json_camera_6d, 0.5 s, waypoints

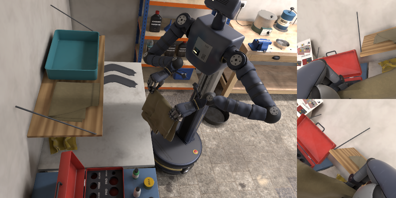R 25 -46 1410, -40 79 47, -72 5 -69, 3, tips 16 33 125, 22 52 126, 5 51 128, -13 48 122, -27 49 109. L 126 84 1312, -58 48 66, 73 -4 68, 3, tips 15 -33 125, 21 -51 126, 2 -49 125, -13 -48 122, -27 -49 109. Base. Camera 2204, 13 -67 -73
{"right": {"position": [0.025, -0.046, 1.410], "rotation": [0.562, 0.617, -0.550, -0.724, 0.047, -0.688], "gripper": 0.003, "thumb": [0.016, 0.033, 0.125], "index": [0.022, 0.052, 0.126], "middle": [0.005, 0.051, 0.128], "ring": [-0.013, 0.048, 0.122], "little": [-0.027, 0.049, 0.109]}, "left": {"position": [0.126, 0.084, 1.312], "rotation": [-0.354, -0.877, 0.326, 0.731, -0.042, 0.681], "gripper": 0.003, "thumb": [0.015, -0.033, 0.125], "index": [0.021, -0.051, 0.126], "middle": [0.002, -0.049, 0.125], "ring": [-0.013, -0.048, 0.122], "little": [-0.027, -0.049, 0.109]}, "base": [0.000, 0.000, 0.000]}

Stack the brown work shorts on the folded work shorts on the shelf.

{"right": {"position": [0.026, -0.048, 1.410], "rotation": [0.563, 0.617, -0.550, -0.724, 0.047, -0.688], "gripper": 0.000, "thumb": [0.019, 0.074, 0.105], "index": [0.018, 0.029, 0.115], "middle": [0.005, 0.036, 0.120], "ring": [-0.013, 0.047, 0.122], "little": [-0.027, 0.049, 0.109]}, "left": {"position": [0.127, 0.083, 1.311], "rotation": [-0.354, -0.877, 0.326, 0.730, -0.042, 0.682], "gripper": 0.000, "thumb": [0.020, -0.074, 0.105], "index": [0.019, -0.028, 0.114], "middle": [0.005, -0.039, 0.120], "ring": [-0.013, -0.047, 0.121], "little": [-0.027, -0.049, 0.109]}, "base": [0.042, 0.002, 0.103]}
